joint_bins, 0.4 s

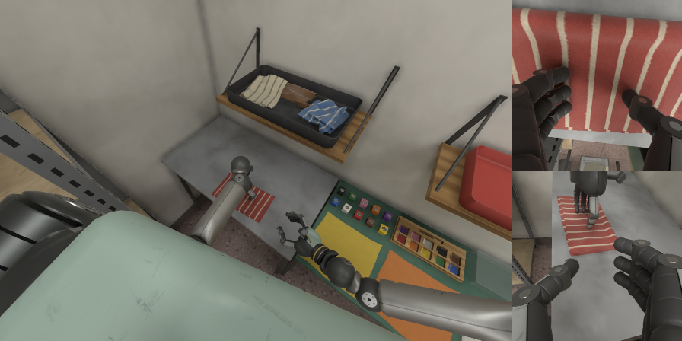R joints 50 43 -124 112 34 -15 119, 388 15 140, 47 77 -43, 88 -40 25, 40, tips 0 -30 145, 23 28 147, 0 28 147, -23 28 147. L joints 7 0 -3 83 27 -91 57, 493 250 20, -1 1 -100, -16 -99 0, 59, tips 0 39 145, 23 -38 146, 0 -38 147, -23 -37 146. Torso joints 851. Base. Head 23 54. Camera 121 28 828, 53 23 -81, 39 -92 0

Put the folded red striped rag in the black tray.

128 128 128 128 128 128 128 82 128 128 128 128 128 128 128 128 128 128 128 128 128 127 129 126 128 130 128 118 128 127 128 128 129 128 128 129 128 128 129 128 128 128 128 128 128 128
